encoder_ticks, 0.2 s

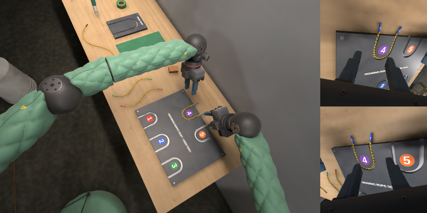R joints 45 67 -39 109 -98 77 -102, 762 -439 97, 32 31 -90, -63 -63 -44, 44. L joints 88 -14 -89 34 -66 93 2, 878 -326 98, -38 -24 -89, -63 -64 44, 44. Torso joints 639. Camera 452 -245 784, 40 4 -92, 29 -95 9
2565,2811,1607,3286,934,2926,885,44,3045,1889,1031,2435,1294,3106,2070,44,639

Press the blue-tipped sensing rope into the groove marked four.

2589,2826,1607,3290,951,2982,886,55,3069,1869,1018,2385,1283,3148,2043,55,639
